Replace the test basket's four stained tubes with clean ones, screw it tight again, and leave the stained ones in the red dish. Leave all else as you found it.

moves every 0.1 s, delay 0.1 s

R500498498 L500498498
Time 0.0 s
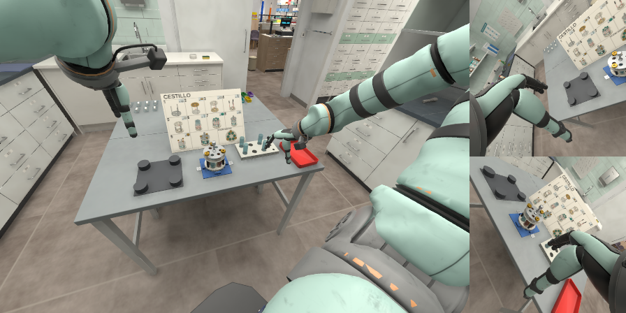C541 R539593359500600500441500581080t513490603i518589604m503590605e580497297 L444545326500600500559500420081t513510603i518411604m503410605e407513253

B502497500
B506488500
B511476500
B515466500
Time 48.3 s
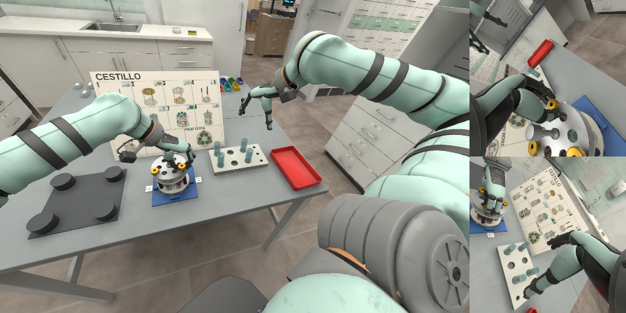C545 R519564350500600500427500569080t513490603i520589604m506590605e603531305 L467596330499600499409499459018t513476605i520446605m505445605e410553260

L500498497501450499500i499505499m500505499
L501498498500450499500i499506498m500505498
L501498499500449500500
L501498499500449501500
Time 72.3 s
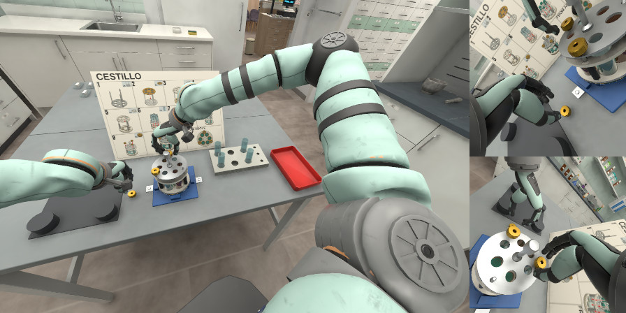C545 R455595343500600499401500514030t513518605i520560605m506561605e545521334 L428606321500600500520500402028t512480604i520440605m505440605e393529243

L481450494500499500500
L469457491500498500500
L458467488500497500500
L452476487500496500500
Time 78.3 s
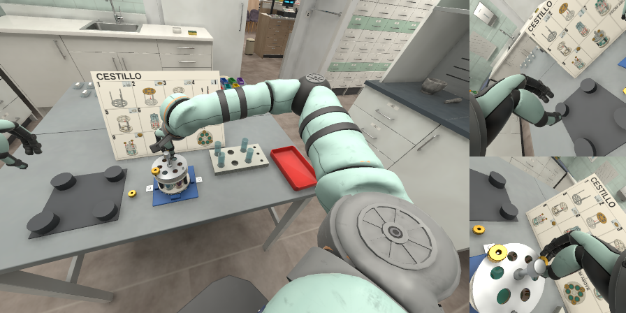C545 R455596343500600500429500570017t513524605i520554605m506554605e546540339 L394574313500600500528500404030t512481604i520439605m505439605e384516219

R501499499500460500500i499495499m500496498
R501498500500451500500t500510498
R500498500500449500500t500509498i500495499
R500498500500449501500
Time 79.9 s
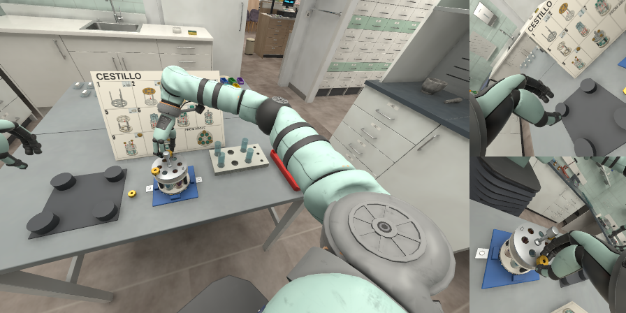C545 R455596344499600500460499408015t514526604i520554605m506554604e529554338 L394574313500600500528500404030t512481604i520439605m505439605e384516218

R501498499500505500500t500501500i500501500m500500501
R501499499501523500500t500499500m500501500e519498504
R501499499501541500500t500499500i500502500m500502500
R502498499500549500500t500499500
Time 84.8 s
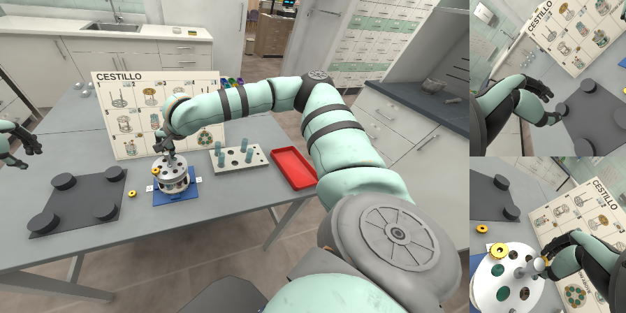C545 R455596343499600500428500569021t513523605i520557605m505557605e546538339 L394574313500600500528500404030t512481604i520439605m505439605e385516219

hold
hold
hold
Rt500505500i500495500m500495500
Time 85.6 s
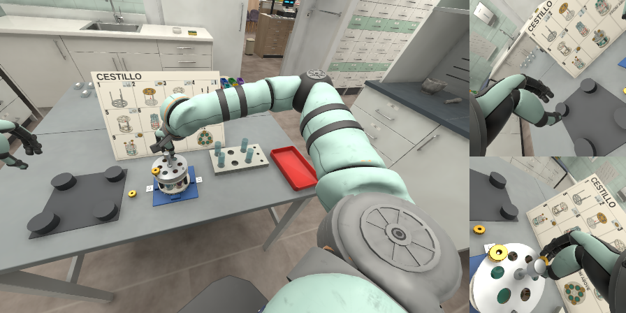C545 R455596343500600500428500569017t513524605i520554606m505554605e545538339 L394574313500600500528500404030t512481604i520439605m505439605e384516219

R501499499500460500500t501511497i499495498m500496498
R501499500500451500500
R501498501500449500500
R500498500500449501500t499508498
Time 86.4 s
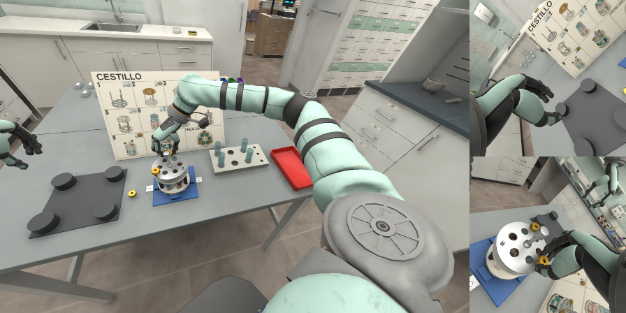C545 R455596344500600500418500443015t514526604i520554605m505554605e545550340 L394574313500600500528500404030t512481604i520439605m505439605e384516219

R499499499500452500500
R499498498500470500500
R500498498500489500500
hold
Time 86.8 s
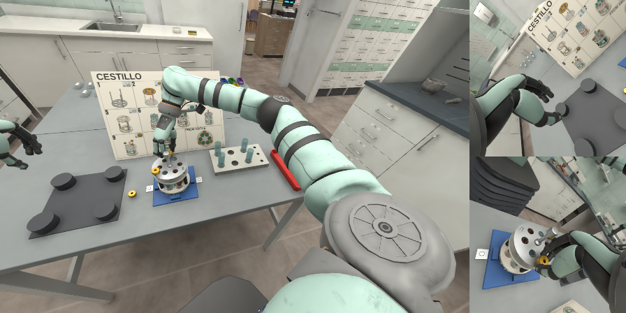C545 R455596344500600500460500408015t514526604i520554605m505554604e530553338 L394574313500600500528500404030t512481604i520439605m505439605e385516219

Rt497508497
Rt498506498i500497499m500497499
R500499499500501500500t500502500i500499500m500499500
R500499499500505500500t501500500i500501500m500501500
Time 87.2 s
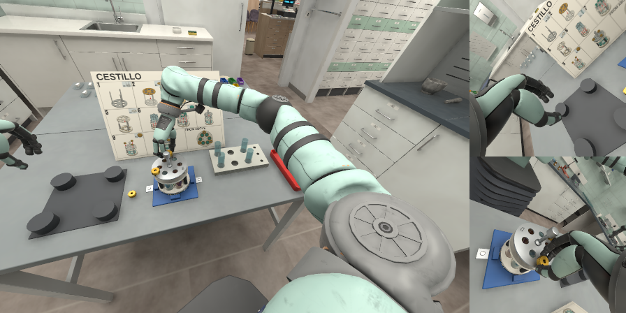C545 R455596344500600500460500408015t513526604i520554605m505554605e529553338 L394574313500600500528500404030t512481604i520439605m505439605e384516218

R501498499500523500500t501499500i500502500m500502500e519506503
R501499499500541500500t500499500
R502498499500549500500
R502498498500551500500
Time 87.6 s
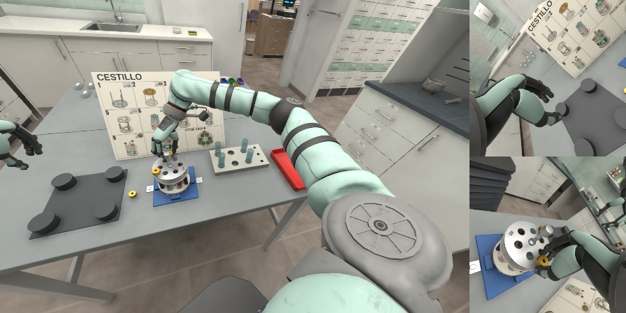C545 R455596344501600500426501433019t514524605i520556605m505556605e538554339 L394574313500600500528500404030t512481604i520439605m505439605e385516218

R501498498500551501500
R500498499500550501500m500499500
R500498498500550501500t500499500
R500498498500550501500
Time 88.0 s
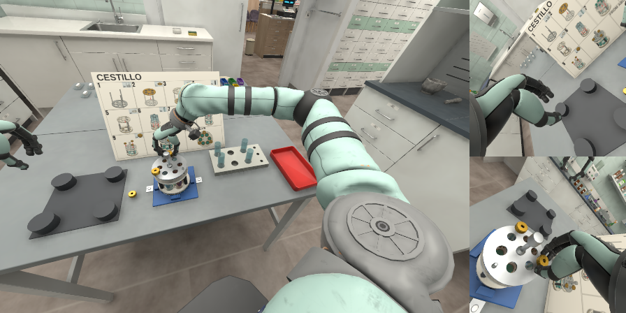C545 R455596344501600499400501504019t514524605i520556605m505556605e551548340 L394574313500600500528500404030t512481604i520439605m505439605e384516219

R500498498500551500500
R500498498501547500500
R500497499502529501500
R500497499502511500500
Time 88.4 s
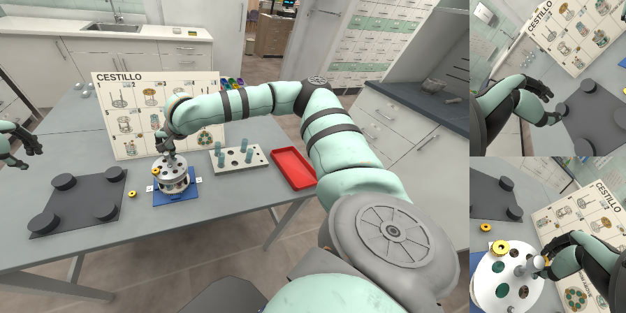C545 R455596343500600499426500567020t514523605i520556605m505556605e547541339 L394574313500600500528500404030t512481604i520439605m505439605e384516219

hold
R501499500500500500500
hold
Rm500501500
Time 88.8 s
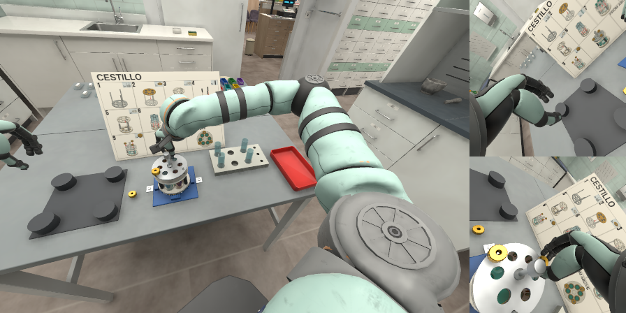C545 R455596344500600500429500571020t514523605i520556605m505555605e545540339 L394574313500600500528500404030t512481604i520439605m505439605e384516219

Rt499503500i500499501m500498501
Rt499505500i500496501m500496501
R501498499500499500500t499502500i500495500m500496500
Rt500503499i499499499m500499499
R501499499500496500500t500508498i499499499m500498498
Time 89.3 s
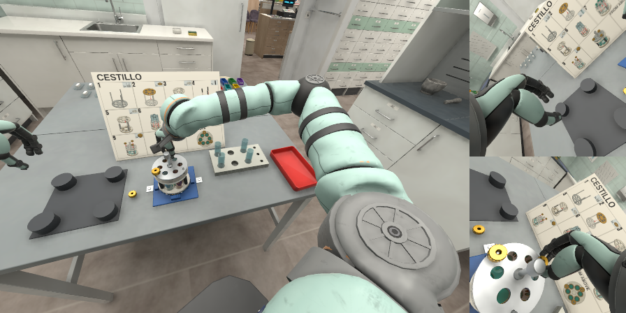C545 R455596344500600500429500570017t513524605i521553606m505553606e546540339 L394574313500600500528500404030t512481604i520439605m505439605e384516219

R501499499500478500500t501511497i499497499m500496498
R501499499500459500500i499496499
R501498499500451500500t500511497i499494498m500495498
R501498500500449500500m500494498
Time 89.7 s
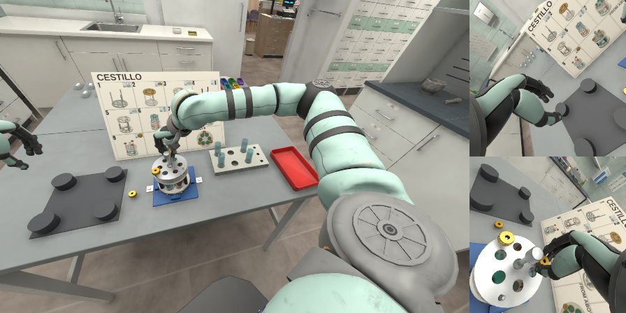C545 R455596343501600500406501535015t514526604i520554605m505554605e550542339 L394574313500600500528500404030t512481604i520439605m505439605e384516219

R500499500500449501500
R500498500500449501500
R500498499499449500500
R500499499499449500500
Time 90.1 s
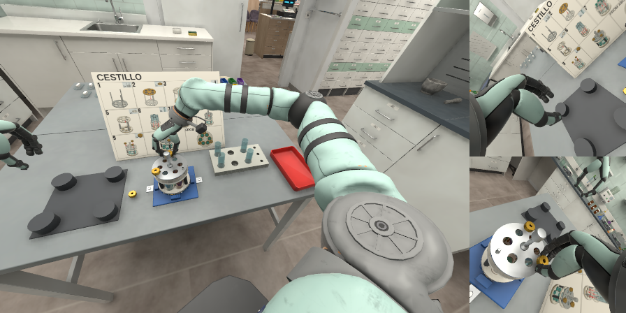C545 R455596344501600501408501460015t514526604i520554605m505553605e548549340 L394574313500600500528500404030t512481604i520439605m505439605e384516219

R500499499499449500500
R500498498500452500500
R500498498500470500500
R500498498500489500500
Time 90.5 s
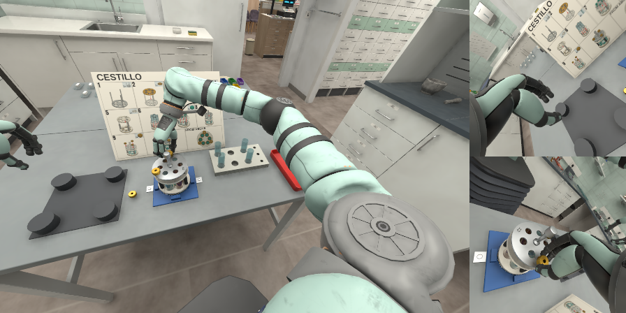C545 R455596344500600499457499410015t514526604i520554605m505553605e532554339 L394574313500600500528500404030t512481604i520439605m505439605e385516219

Rt498508497i500496499m500496498
Rt498510497i500495499m500495498
Rt499506498i500497499m500497499
R501499499501501500500t500502500i499499500m500499500
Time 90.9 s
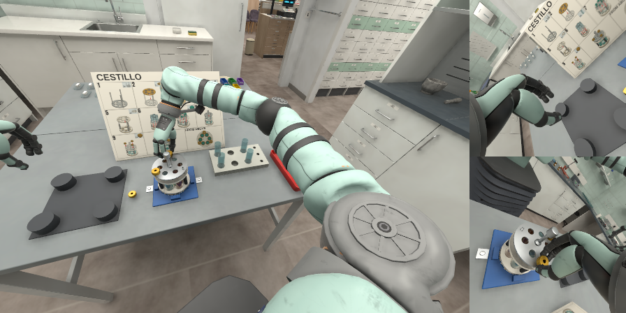C545 R455596344500600499461499408015t513526604i521554605m505553605e529554338 L394574313500600500528500404030t512481604i520439605m505439605e384516218

R501499499501506500500t501500500i499501500m500501500
R501498499500523499500t501499500i500502500m500501500
R501498499500541500500t501498500i500502500m500502500e533496506
R502499499500549501500i500502500
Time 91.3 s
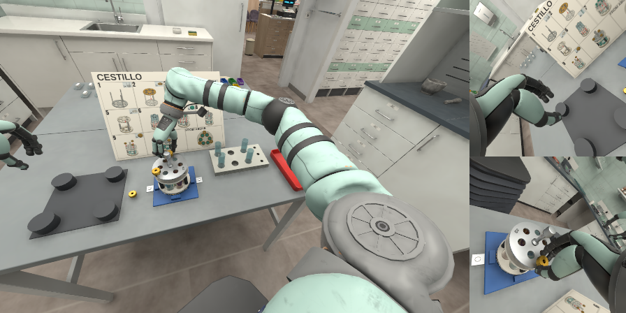C545 R455596344501600500439501420019t513524605i520555605m505555605e533554339 L394574313500600500528500404030t512481604i520439605m505439605e385516219

R502499499500550501500
R501497499500551501500t500499500i500499500m500501500
R500497498500551501500i500499500
R500498497500550501500
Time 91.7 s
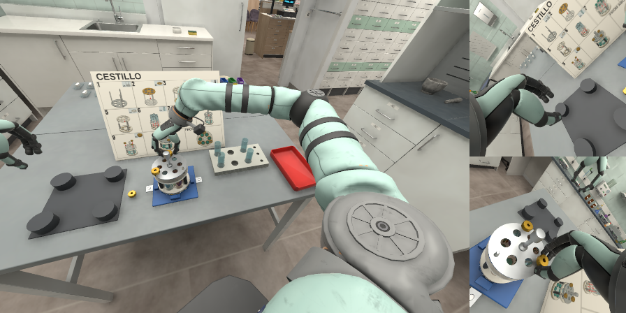C545 R455596344501600500401501485021t514523605i520556605m505556605e549548340 L394574313500600500528500404030t512481604i520439605m505439605e384516218

R500498498500550501500
R500498498500551501500
R500498499500547501500
R499497499501529501500t499500500
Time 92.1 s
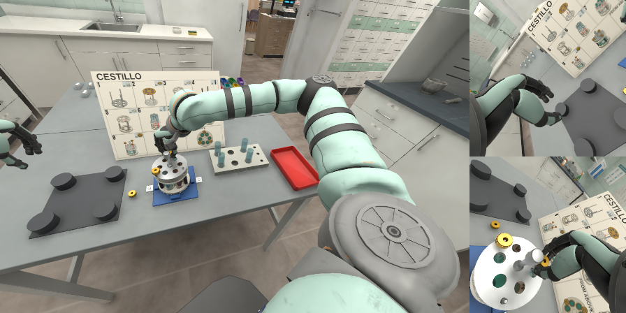C545 R455596343500600499418501557021t514522605i520556605m505557605e549540339 L394574313500600500528500404030t512481604i520439605m505439605e384516219

R500498499502511500500
Ri500501500
hold
hold
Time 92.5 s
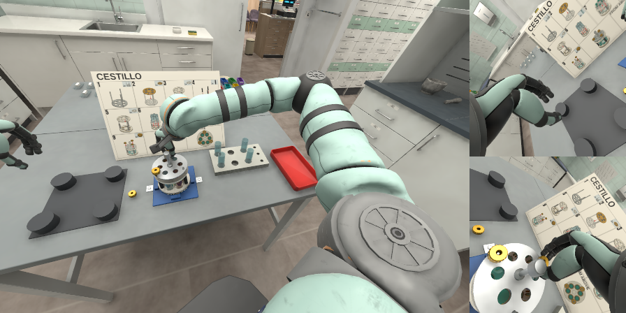C545 R455596343500600500429500571022t513522605i520556605m505557605e545538339 L394574313500600500528500404030t512481604i520439605m505439605e385516219

R500498499
R500498499t500505500i500495500m500495500
hold
R501499499500499500500t500503500i500497500m500498500
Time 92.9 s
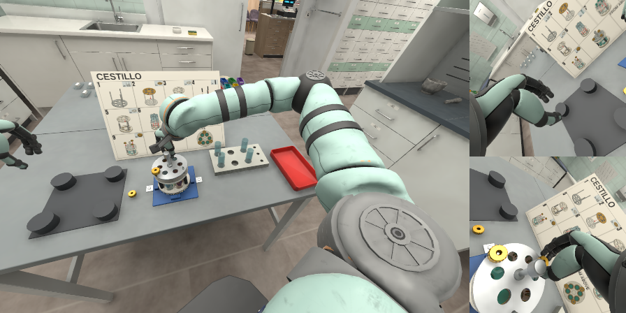C545 R455596343500600500429500571018t513524605i520555605m505554606e545538339 L394574313500600500528500404030t512481604i520439605m505439605e384516219

Rt500504499i500500499m500499499
R501499499499488500500t500509497i499498499m500497498
R501499499499467500500t501511497i499496499m500495498
R501499500500454500500i499496499m500495498
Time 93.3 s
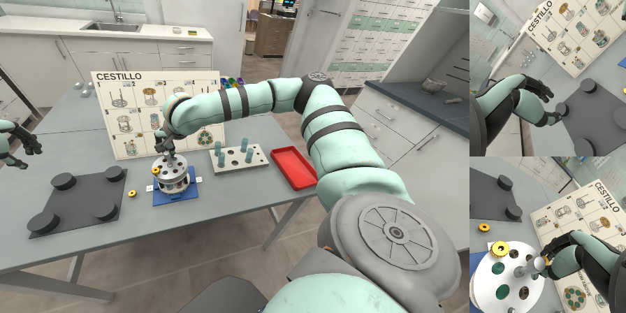C545 R456596343501600499419501559016t513526604i520554605m505554605e547539339 L394574313500600500528500404030t512481604i520439605m505439605e385516219

R501498500500450501500t500510497i499495499m500494498
R500498500500449501500
R500499500500449501500
R500499499500449500500t498509497
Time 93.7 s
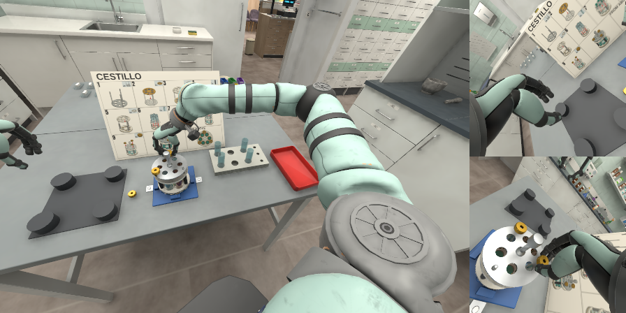C545 R455596344501600500401501488015t514526604i520554605m505553605e551544339 L394574313500600500528500404030t512481604i520439605m505439605e384516219

R500499499499449500500
R500499499499449500500
R500499499500449500500
R500498498500460500500
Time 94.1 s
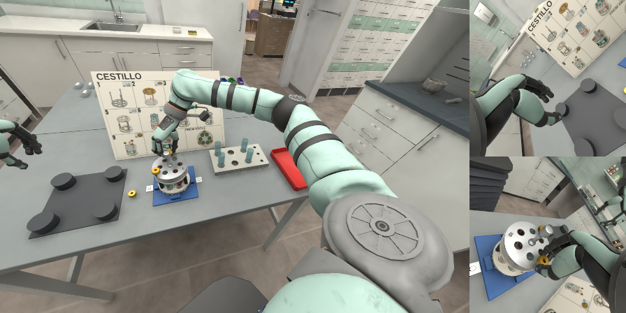C545 R455596344500600500437500422015t514526604i520554605m505554605e539552340 L394574313500600500528500404030t512481604i520439605m505439605e384516219

R500498498500480500500
hold
hold
hold
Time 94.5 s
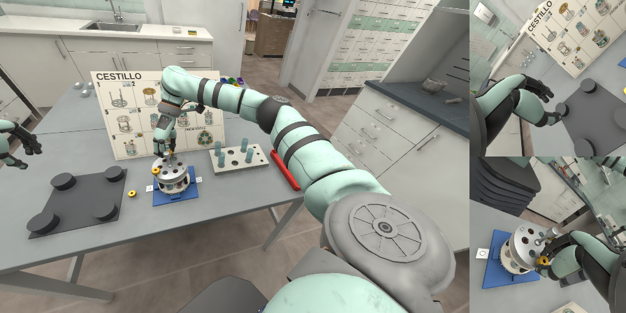C545 R455596344500600500461499408015t514526604i520554605m505553605e529553338 L394574313500600500528500404030t512481604i520439605m505439605e385516218

R500499499500501500500t499505499i500498499m500498499
R501499499500505500500t501500500i500501500m500499500
R501498499500523500500t500499500m500501500e519506503
R501499499500541499500t500499500i500502500m500502500
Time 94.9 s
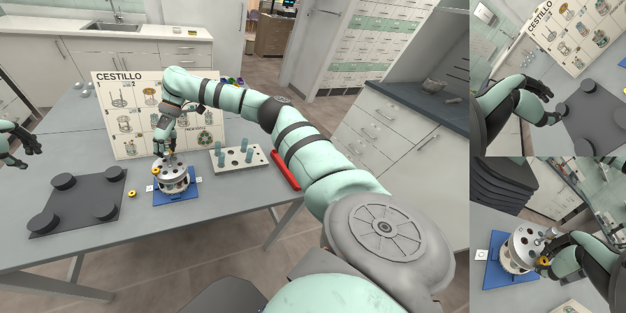C545 R455596344500600500453500412017t514524604i520555605m505554605e530554339 L394574313500600500528500404030t512481604i520439605m505439605e385516219

R502499499500549500500t500499500i500502500m500502500
R502498499500551501500
R501497498500551501500
R500498498500550501500
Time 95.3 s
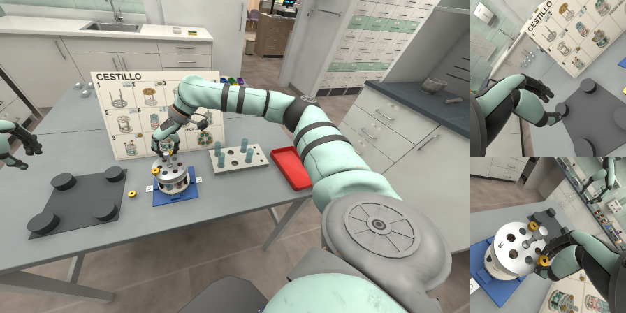C545 R455596344501600500406501466020t514523604i520557605m505556605e546553340 L394574313500600500528500404030t512481604i520439605m505439605e384516218

R500498498500550501500
R500498498500551500500m500501500
R500498498500551500500t499499500
R499498498501547501500
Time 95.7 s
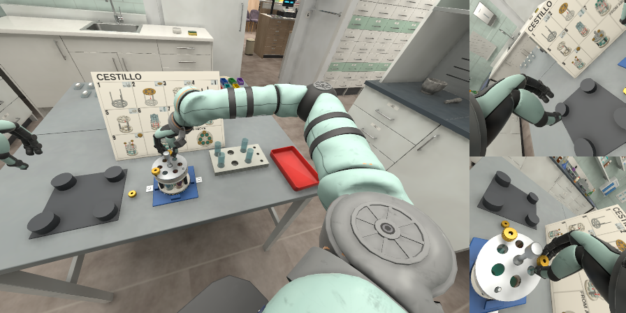C545 R456596343501600499409502541021t514523604i520557605m505556605e551544339 L394574313500600500528500404030t512481604i520439605m505439605e384516219

R499497499502530501500
hold
L501498499
hold
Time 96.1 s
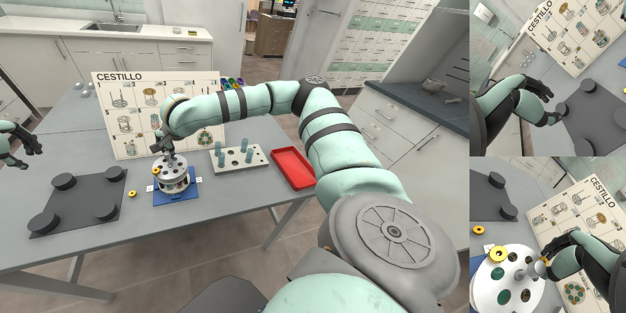C545 R455596343500600500429500570022t513522604i520557605m505557605e546541339 L394574313500600500528500404030t512481604i520439605m505439605e385516219

R501499499500500500500
R501499499
Rt500505500i500495500m500495500
hold
Rt500502500i500499500m500499500
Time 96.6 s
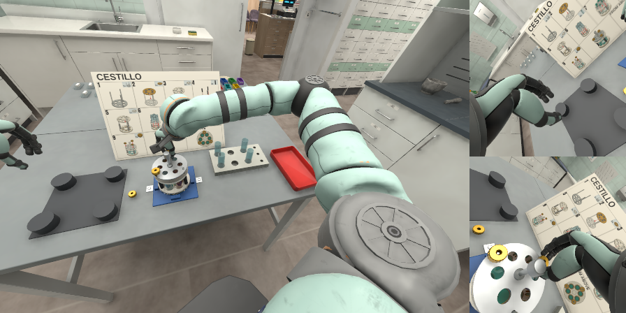C545 R455596343500600500429500570020t513523605i520556605m505556606e546541339 L394574313500600500528500404030t512481604i520439605m505439605e384516219

R501498499500499500500t500505498i500499499m500499498
R501499499500487500500t500509497i499497499m500496498
R501499499500467500500t500510497i499496499
R501498499500454500500i499495499m500495499
